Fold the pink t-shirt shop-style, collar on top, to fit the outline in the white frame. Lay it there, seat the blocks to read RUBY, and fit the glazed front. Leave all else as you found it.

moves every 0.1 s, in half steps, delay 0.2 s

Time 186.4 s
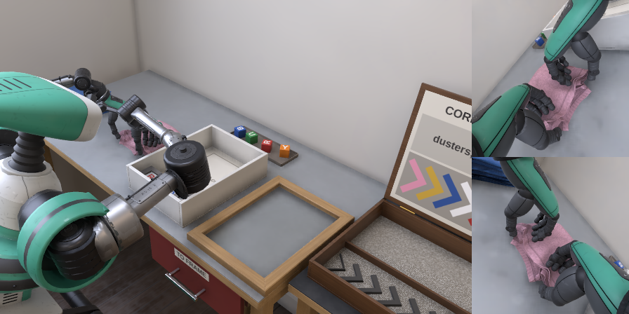C535 R431715574494600502526500597034t515523625i521571625m504572626r488572622l472574609e472664477 L411714594502600494403500474033t515477624i521429625m504429625r487429621l472426610e308679568

R500504500m499500500 L500506500m501499500
R500504500 L500506500
R500504498498500500500
L500506500
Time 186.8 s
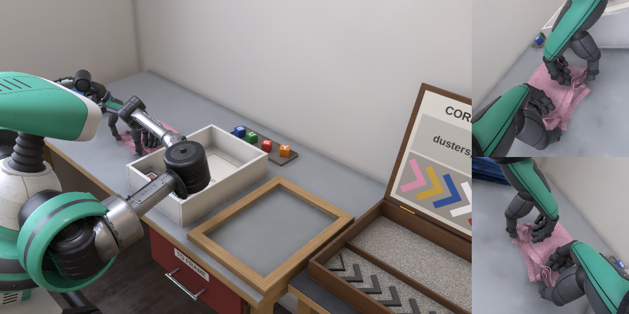C535 R431716574494600502526500597034t515522625i521571625m504571625r488572622l472574609e472665477 L412715594502600495403500474033t515477624i521429625m505429625r487429621l472426610e308679567

R500504500m500499500 L500506500498502502500
hold
R500506500 Lm499498501
L500506498
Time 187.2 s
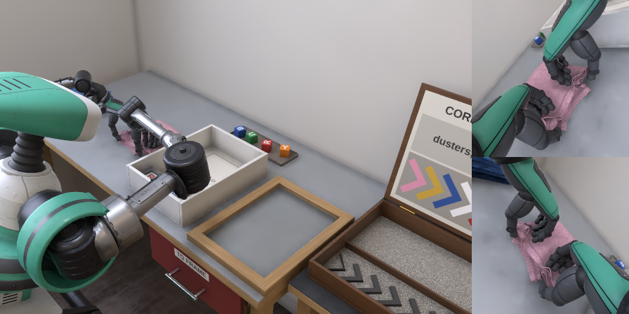C535 R431716574494600501526500597034t515522625i521571625m504571625r488572622l472574609e472665477 L412716594501600494403500475033t515477624i521429625m505429625r487429621l472426610e308679568

Li500499501
Ri501500501 Lm500498502
Rm501500500
hold
Rt500504500i500496500m500497500r500497500l500497500 Lt500498501i500504500m500501501r500502500l500502500
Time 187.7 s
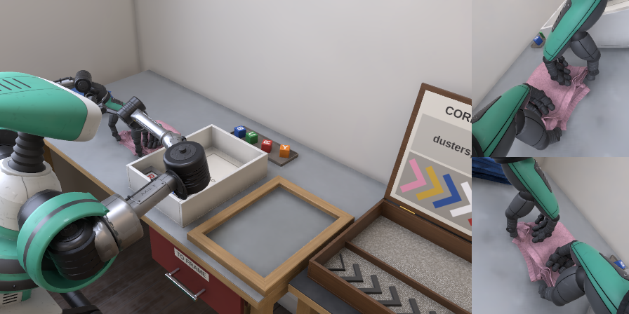C535 R431716574494600502526500597034t515522625i521571626m504571625r488572622l472574609e472665477 L412716594502600494403500475033t515477624i521429626m504429625r487429621l472426610e308679568

Rt500506500i500493500m500495500r500495500l500495500 Lt500496500i500507499m500505500r500504500l500505500
Ri500493499r500495500l500495500 Lt500495500i500507499m500505500r500504500
Rt500505500i500492499m500495500r500495500l500495500 Lt500495500i500506500m500505500r500504500l500505500
Rt500505499i499493499m500495500r500495500l500495500 Lt500496500i500505500m500504500r500504500l500506500
R500506500t500505500m500496500r500495500l500495500 L498508500t500496500i500505500m500504501r500504500l501506500
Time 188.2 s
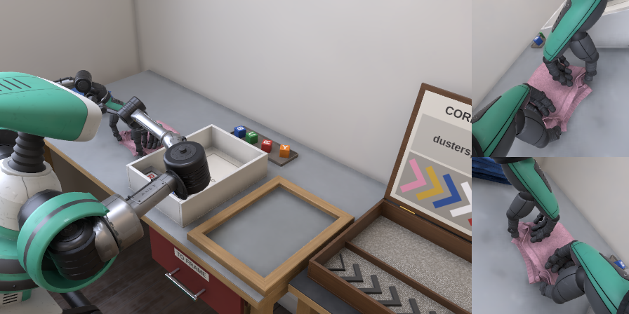C535 R431716574494600502526500597023t515528625i522565626m504566625r488567622l472569609e472665477 L412716594502600494403500475024t515473624i521435625m504434625r487433621l472431610e308679568

Rt500504500i500495500m500496500r500495500l501494500 Lt500495500i500506500m500504501r500504500l501506500
Rt500503500i500495500m500496500r500495500l501494500 Lt500495500i500506500m500504501r500504500l500506500
R500508498t500504500i500494500m500496500r500495500l500494500 Lt500495500i500507500m500505500r500504500l500506500
Rt500505500i500493499m500496500r500495500l500495500 Lt500495500i500507499m500505500r500504500l500506500
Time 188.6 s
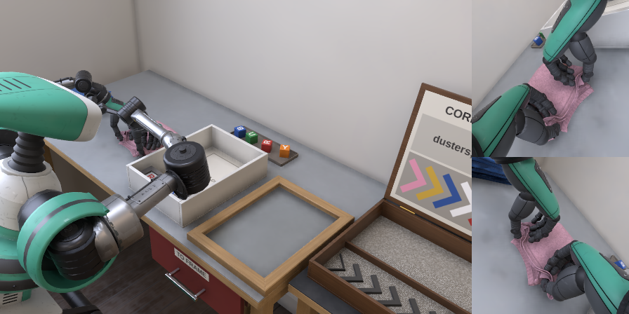C535 R431716574494600502526500597012t515533624i521560626m504561625r488560622l472562609e472665477 L412716594502600494403500475014t515468625i521441626m504438625r487438621l473439610e308679568

Ri500492499m500496500r500495500l500495500 L496510500t499494500i500508499m500499500r500504500l500506500
Rt499505500i499498499m500495500r500495500l500494500 Lt499494499i500508498r500504500l500506499
Rt499506500m500495500r500495500l500494500 Lt500493499i500507498r500504500l500506499
Rt500507500m500495500r500494500l500495500 L498508500t500492500i499504499r500504500
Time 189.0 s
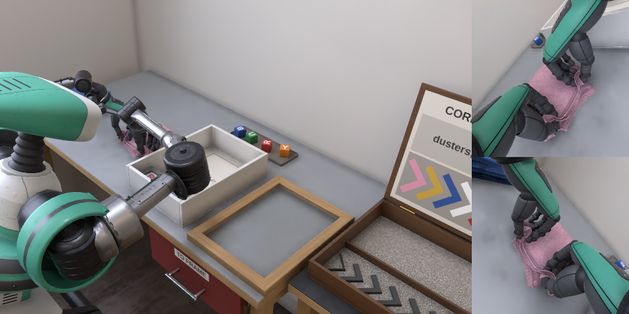C535 R431716574494600502526500597005t516536625i522556627m504557625r488554622l472555609e472665477 L412716594502600494403500475005t515463625i522446627m504441625r487443621l472447610e308679568

Rt500509499m500498499 Lt500495499r500505500l500499500
Rt501511496i500494498m500496498r500499500l500501500 L498510500t502482493i498512495m500504499r500505500
Rt502525489i499486495m500492496 Lt504468484i498521491m500509497r500504500l500499500
Rt504537480i499479491m501487494l500501500 Lt506459476i497526487m500511496
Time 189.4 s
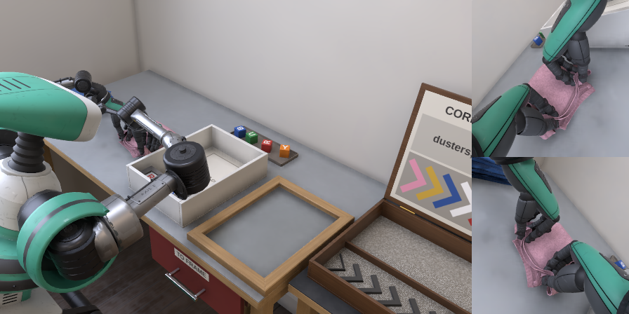C535 R430716574494600502526500597003t515539626i521558626m504556626r487548622l472549610e472665477 L412716594502600494403500475004t514461626i521447627m504440625r487448622l472450609e308679568

Rt505541477i498477490m501486494 L498508502t506460477
Rr500499500 Lt507461478
hold
R500508500 L500508500r500501500
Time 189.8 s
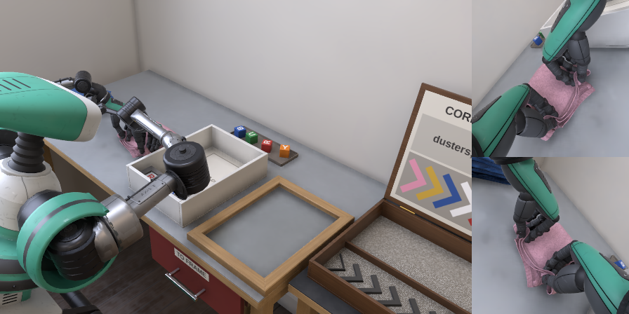C535 R431716574494600502526500597000t516540625i523556626m504556626r487549622l472550610e472665477 L411716594502600494403500475000t513458624i522447626m504445623r487451621l472450609e308679568

hold
L500510500
Ri496479490m501487493
hold
L500508500
R502510500
Ri499478490
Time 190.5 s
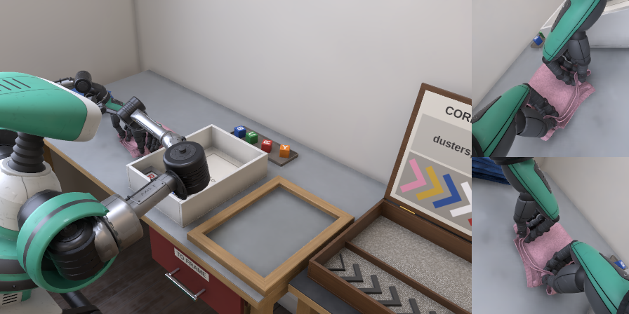C535 R430716574494600502526500597000t515540625i520556626m505555626r487548622l472550610e472665477 L412716594502600494403500475000t513458624i522447626m504445623r487452622l472450609e308679568

hold
R502508500
L500510502
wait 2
R502502502 L500502500
R504494502 L500494502
R504486502 L502486504
R504478502 L502476504500498500500
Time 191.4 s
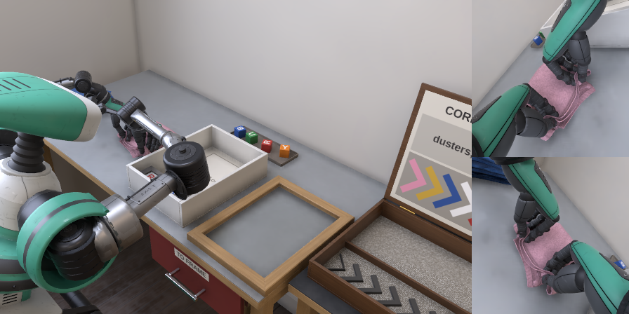C535 R431716574494600501526500597000t516540625i521556626m505555626r487548622l472550610e472665477 L411716594501600494403500475000t513458624i522447626m504445623r487452622l472450609e308679568

R504472502 L502470502
R504468502 L502468502
R502470502 L502468502
R502470502 L504468504
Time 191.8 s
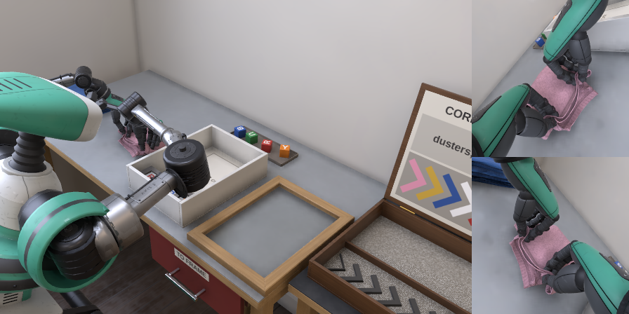C535 R431712574494600501526500597000t516540625i521556626m505555626r487548622l472550610e472663477 L412711594501600494403500474000t513458624i522447626m504445623r487452621l472450609e310679568

R502472502 L502470504
R504474502 L502474502
R502478502 L502476502
R502480502 L502480502
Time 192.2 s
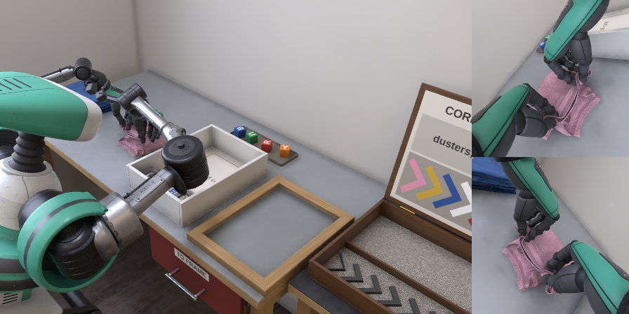C535 R432706575494600501526500597000t516540625i521556626m505555626r487548622l472550610e471660477 L412705595501600494403500474000t513458624i522447626m504445623r487452621l472450609e311680570

L502488500
L500496500
hold
hold
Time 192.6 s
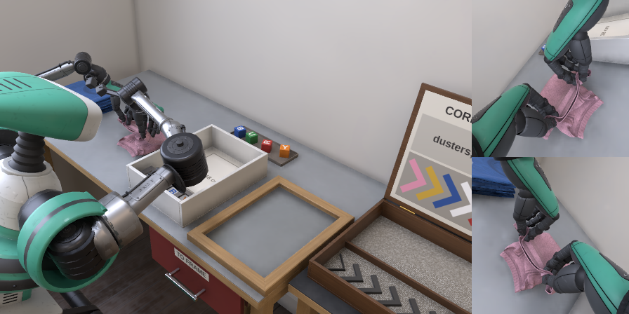C535 R432702575494600501526501597000t516540625i521556626m505555626r487548622l472550610e471659477 L413702595501600494403500474000t513458624i522447626m504445623r487452621l472450609e313680570

hold
R500504498 L498504498
R498510498 L498510496
R498516496 L498516496
R496518496 L498520496
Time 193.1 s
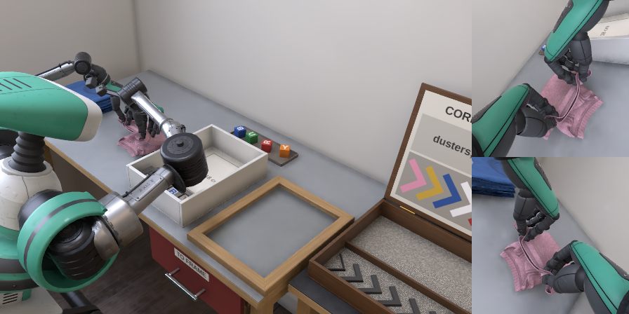C535 R432703575494600501526501597000t516540625i521556626m505555626r487548622l472550610e471660477 L413702595501600494403500474000t513458624i522447626m504445623r487452621l472450609e312680570

R498520496 L498520496
R498522496 L498520494
R498522496 L498520494
R496520496502500500500 L498520494
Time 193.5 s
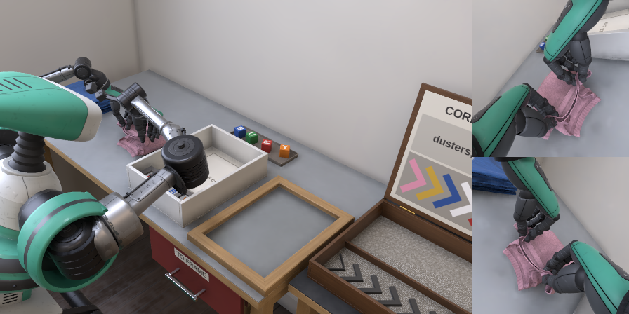C535 R432708575494600501526501597000t516540625i521556626m505555626r487548622l472550610e472661477 L412706594501600494403500474000t513458624i522447626m504445623r487452621l472450609e311680569

R496516496 L498518496
R498512498 L498514496
R500508498 L498508498
hold
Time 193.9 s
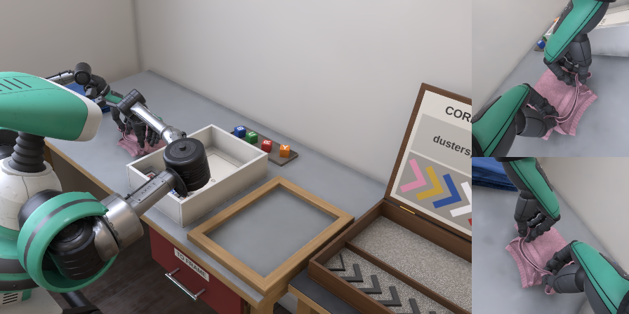C535 R431711574494600502526500597000t516540625i521556626m505555626r487548622l472550610e472663477 L412710593501600494403500474000t512458624i522447626m504445623r487452621l472450609e309679568

L500500500
R500498500
hold
Rt504537480i498481491m500489494r500502500l500502500 Lt507467482i497522490m501505498r500498500l500499501
Rt502517491i499494496m499500497r499511501l499507501 Lt504486493i498505497m501497500r500491501l499492501
Rt500492498i500509499m499511499r500515500l499519500 Lt503511500i499489499m500488502r499480502l500482501
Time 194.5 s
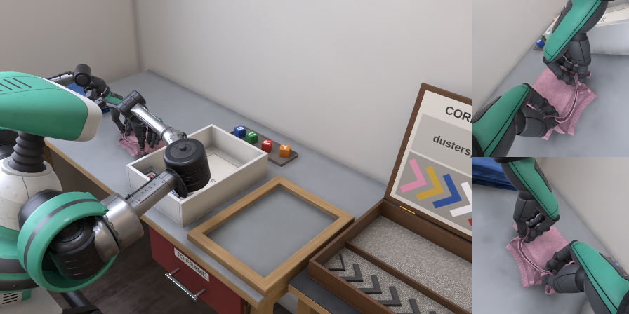C535 R431712574494600502526500597000t515540625i521556626m505555626r487549622l472551609e472663477 L412711593501600494403500474000t512458624i522447626m504444623r487452621l472449609e309679568

Rt500482500i500514500m500513500r500516500l499519500 Lt503520501i500483499m500486502r500480500l501480500
Rt500479501i500514501m500514501r501509499l501512499 Lt503523501i500483499m500489501l501487499
Rt500488500i500507500m500506500r500508499l501506499 Lt501512500i500491499m500496500l501494499
Rt500497500i500501500 Lt500503500i500498500
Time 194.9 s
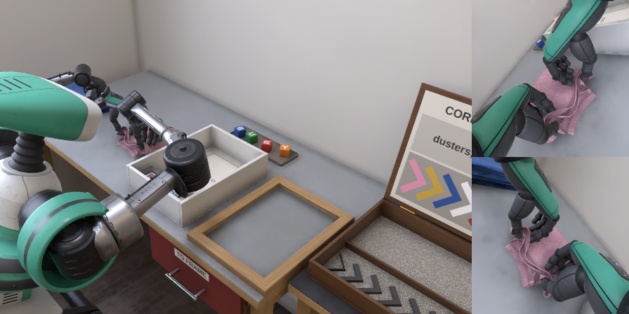C535 R431711574494600502526500597029t515526624i521569625m504569625r487566622l471570610e472663477 L412711593501600494403500474029t515474624i521431625m504430625r487430622l472429610e309679568

Rm500499500 Lt500499500
hold
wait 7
R500490500 L500488500
R500478500 L500476500
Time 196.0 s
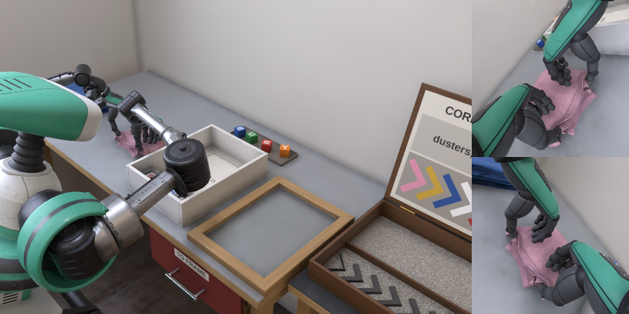C535 R431712574494600502526500597033t515523624i521570625m504570625r487571621l472573609e472663477 L412711593501600494403500474033t515477624i521429625m504429625r487429622l473427609e309679568

R500468500500500502500 L502468500
R502466500 L502468500
R504468502 L502468504500500498500
R506470504 L504468506
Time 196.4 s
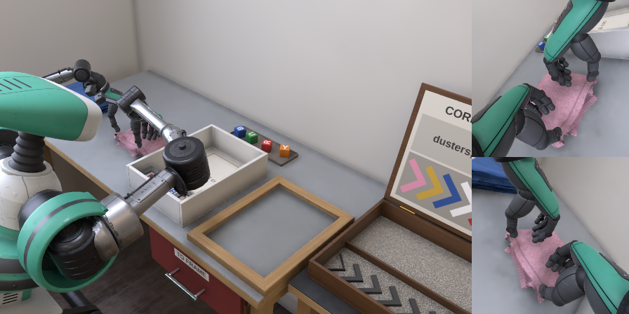C535 R431706574493600502526500597033t515523624i521570625m504570625r487571621l472573609e472661476 L412705594501600494403500474033t515477624i521429625m504429625r487429622l473427609e310679569

R506474506500500502500 L506474508
R512478509 L512478509498500500500
R521482515500500502500 L521482515
R527484523500500502500 L529482521498500500500
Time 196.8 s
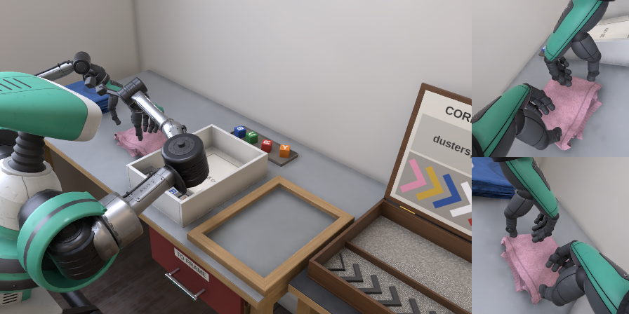C535 R433701575493600502526500597033t515523624i521570625m504570625r487571621l472573609e471659476 L413700595502600493403500474033t515477624i521429625m504429625r487429622l473427609e313680571

R534486528500500504500 L537484524498500498500
R536488530 L539488528498500498500
R536492530502500502500 L539492526
R534498528502500502500 L537496524498500500500e545500514
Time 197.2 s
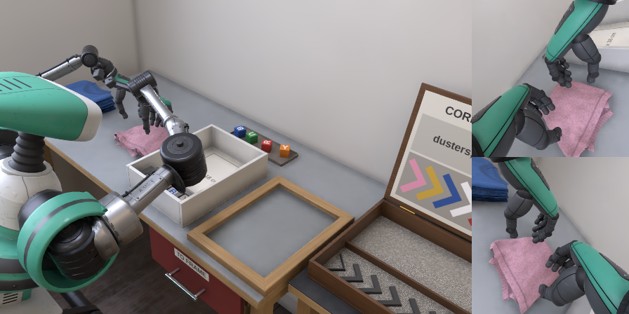C535 R439698581490600502526501597033t515523624i521570625m504570625r487571621l472573609e470660478 L420697600503600491403501474033t515477624i521429625m504429625r487429622l473427609e323683574

R531502526 L535500522
R529506525 L531504520
R527508523502502502500 L529510519500500498500
R523514519 L527512519
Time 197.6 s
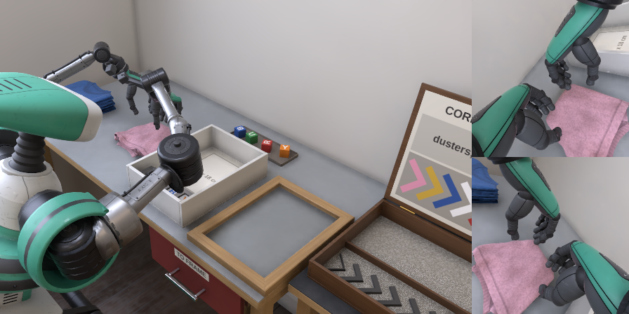C535 R446698586490599502526500597033t515523624i521570625m504570625r487571621l472573609e468662480 L427697605503599490403500475033t515477624i521429625m504429625r487429622l473427609e332683577

R521516517 L525516517
R521516517 L523516515500500500500
R519516515500500502500 L521516511
R513514511 L517514511
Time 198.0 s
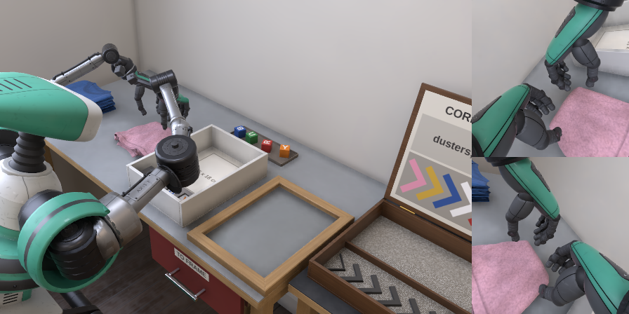C535 R450701590489599503527500596033t515523624i521570625m504570625r487571621l472573609e466664482 L433700608503599489403500475033t515477624i521429625m504429625r487429622l473427609e337684577

R508510508 L510508505
hold
hold
hold
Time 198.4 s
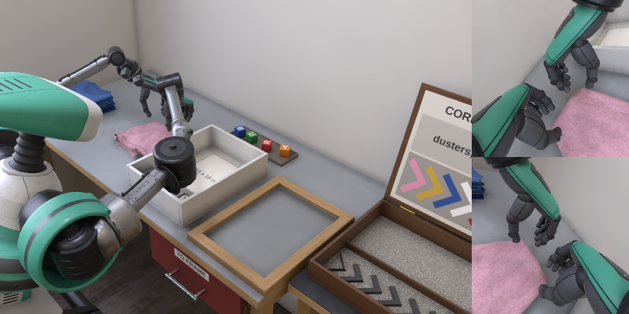C535 R452704592488599503527501596033t515523624i521570625m504570625r487571621l472573609e465666484 L435702610503599489403500474033t515477624i521429625m504429625r487429622l473427609e340685578

hold
R502502502 L502506502498500500500
R504508506498500498500 L502510504498500502500
R506514508496500498500 L504514506498500504500
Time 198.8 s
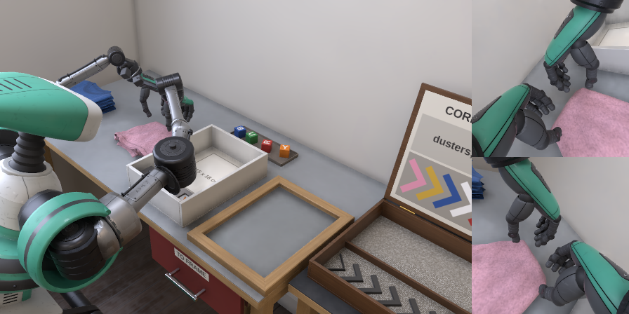C535 R453704592488599503527500596033t515523624i521570625m504570625r487571621l472573609e465666484 L435702610503599489403500474033t515477624i521429625m504429625r487429622l473427609e340685578

R507516510494500498500 L504516508500500506500
R506518508494500500500 L504520506500500506500
R502520506494500500500 L504522504500500506500
R500522502 L502524502498500506500
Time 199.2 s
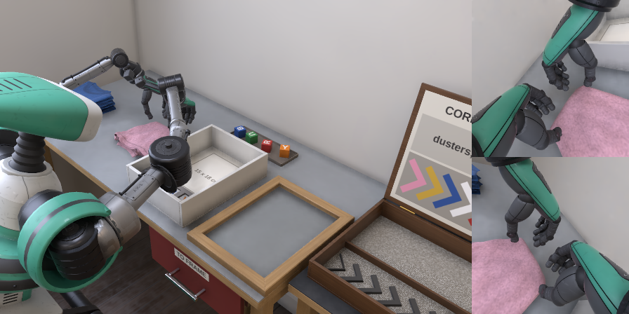C535 R454707594489599499526504596033t515523624i521570625m504570625r487571621l472573609e461667487 L436706611500599488403497475033t515477624i521429625m504429625r487429622l473427609e342686578

R500522502496500500500 L502522500
R502522500496500500500 L500522500500500504500
R500520500 L500520500500500504500
R500518500498500500500 L500518500
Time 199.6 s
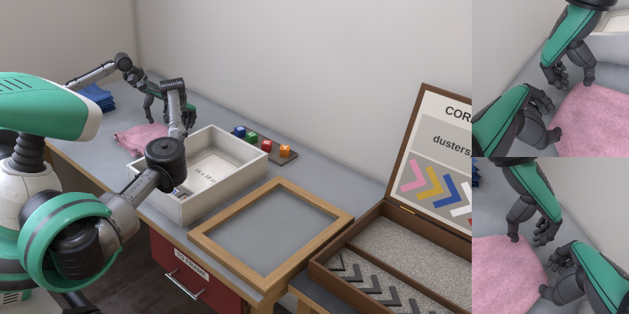C535 R454711594488599496526507596033t515523624i521570625m504570625r487571621l472573609e458669488 L436711611496599488403493475033t515477624i521429625m504429625r487429622l473427609e343687578

R500516500498500500500 L500514500
L500508500500500502500
hold
hold
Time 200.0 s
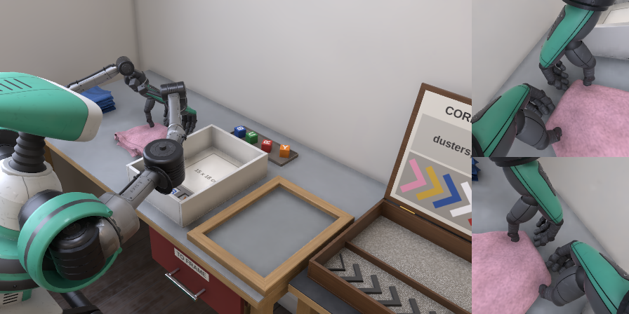C535 R454715594488599495526508596033t515523624i521570625m504570625r487571621l472573609e458671489 L436714612495599487404491475033t515477624i521429625m504429625r487429622l473427609e344688578

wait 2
R500500500 L500500498
R500504500 L500504498
R498506498 L500506498
R498508498 L498508498
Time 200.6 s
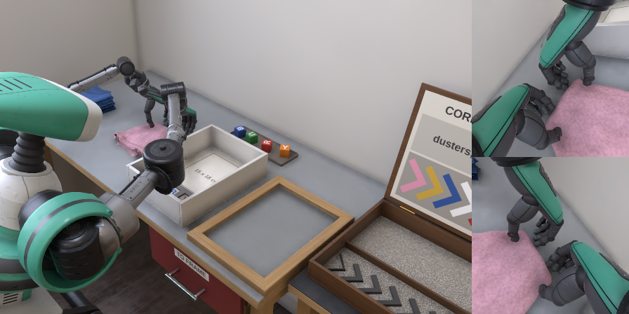C535 R454715594488599495526508596033t515523624i521570625m504570625r487571621l472573609e458671489 L436714611494599487404491475033t515477624i521429625m504429625r487429622l473427609e344688578

R500506498 L498508498
R500506500 L498508498
R498506500 L500508500
R498508500 L500508500t499500501
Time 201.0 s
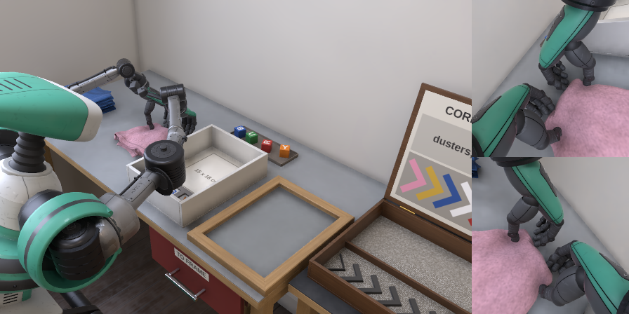C535 R454717594488599495526508596033t515523624i521570625m504570625r487571621l472573609e458672488 L436716611494599487404491475033t515477624i521429625m504429625r487429622l473427609e343689577

R498508498 L500508498
hold
L498508500
R500508500 Lt500501500
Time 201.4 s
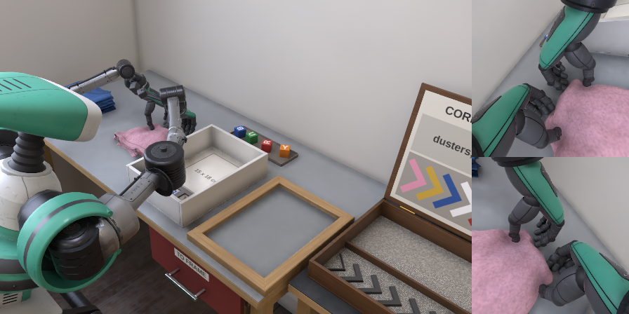C535 R454717594488599496526507596033t515523624i521570625m504570625r487571621l472573609e458672488 L436716611494599487404491475032t514476625i521429625m504429625r487429622l473427609e343689577

hold
Rm500501501 Lt500502500
hold
Rm500501502 L500508500
hold
Rt500503500i500497500m500499501r500498500l501497500 Lt500499500i500503500m500502500r500503500l500503500
Rt500505500i500495500m500496501r500496500l501495500 Lt500496500i500505500m500505500r500505500l500505500
Rt500505500i500495500r500496500l500495500 Li500505500r500505500l500505500
Rt500505500i500495500m500496500r500496500l500495500 L500510500i500505500m500505500r500505500l500505500
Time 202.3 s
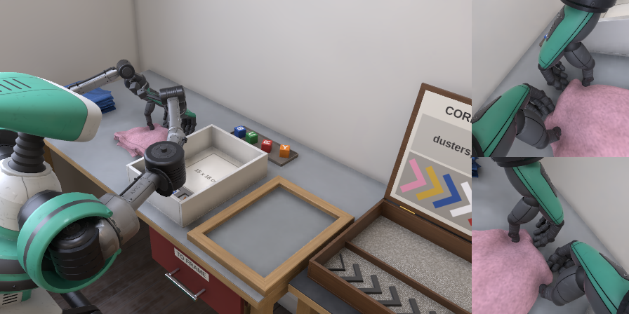C535 R454717594489599496526507596028t515525624i521568625m504569625r487569621l473570609e458672488 L436716611494599487404491475029t514475624i521432625m504432625r487432622l473430609e343689577

Rt500505500i500495500m500496500r500496500l500495500 Lt500495500i500505500m500505500r500505500l500505500
Rt500505500i500494500m500496501r500496500l500495500 L500508502i500505500m500505500r500506500l500505500
R500508500t500505500i500494500m500496501r500496500l500495500 Lt501500500i500506500m500505500r500506500l500505500
Rt500505500i500494500m500496501r500496500l500495500 Li500506500m500505500r500506500l500505500
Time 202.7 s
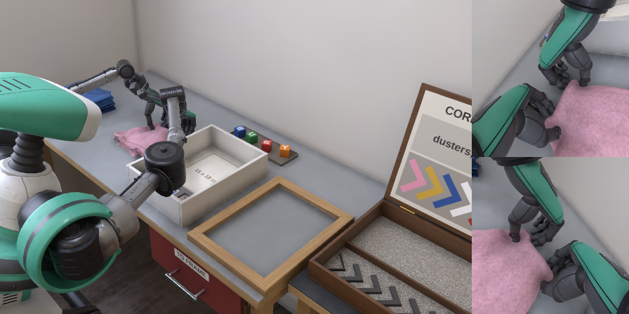C535 R454717594489599496526507596017t515531625i521562626m504563625r487564621l473564609e458672488 L436716611494599487404491475022t515474625i521437626m504438625r487439622l473436609e343689577

Rt500505500i500493500m500496501r500496500l500495500 L500510500i500507500m500505500r500506500l500505500
R500508498t500506500i500493500m500496501r500496500l500495500 Li500507499m500505500r500506500l500505500
R498510498t500506499i500491498m500496500r500496500l500495500 Lt500499500i500508499m500505500r500506500l500505500
Rt500507499i500490497m500495500r500495500l500495500 Li500508499m500506500r500506500l500505500
